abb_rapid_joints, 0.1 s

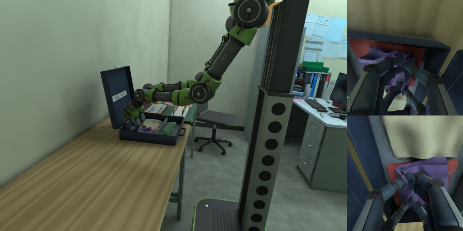R joints -19 22 63 -11 -46 -155, 641 -32 864, 0 10 -100, -100 -1 0, 0, tips 0 -6 143, 12 8 144, -12 7 147. L joints -17 21 64 -9 -46 -156, 640 49 864, 0 -10 -99, 100 1 0, 0, tips 0 6 143, 12 -12 144, -12 -9 147. Torso joints 745. Base. Camera 224 1186 1356, 14 -94 -31, -99 -17 5
T_ROB_R: MoveAbsJ [-18.8,22.3,62.7,-10.7,-45.7,-154.7], vmax, fine, tool0;
T_ROB_R: g_MoveTo 0.0;
T_ROB_R: Set_thumb [0.0,-6.5,143.4];
T_ROB_R: Set_index [11.5,8.2,144.1];
T_ROB_R: Set_middle [-11.5,7.4,146.9];
T_ROB_L: MoveAbsJ [-17.1,21.1,64.5,-9.4,-46.0,-156.2], vmax, fine, tool0;
T_ROB_L: g_MoveTo 0.0;
T_ROB_L: Set_thumb [0.0,6.2,142.7];
T_ROB_L: Set_index [11.5,-12.1,144.4];
T_ROB_L: Set_middle [-11.5,-9.1,147.1];
Set_torso [745.0];
Set_base [0.0,0.0,0.0];

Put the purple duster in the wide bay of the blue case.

T_ROB_R: MoveAbsJ [-18.8,22.4,62.4,-10.7,-45.4,-154.7], vmax, fine, tool0;
T_ROB_R: Set_thumb [0.0,20.1,126.5];
T_ROB_R: Set_index [11.5,-8.6,135.4];
T_ROB_R: Set_middle [-11.5,-18.4,133.1];
T_ROB_L: MoveAbsJ [-17.0,21.1,64.2,-9.4,-45.7,-156.3], vmax, fine, tool0;
T_ROB_L: Set_thumb [0.0,-18.2,127.3];
T_ROB_L: Set_index [11.5,4.6,136.1];
T_ROB_L: Set_middle [-11.5,17.7,132.7];
Set_base [0.0,0.1,0.0];
